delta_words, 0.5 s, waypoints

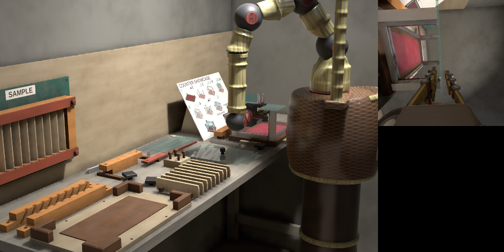R 329 526 2379, 51 0 86, 0 -100 0, 22. Base. Camera 1556, 0 25 97, 100 1 0

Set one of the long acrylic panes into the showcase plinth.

R near 1 tipnear 1 close 22 B500499500
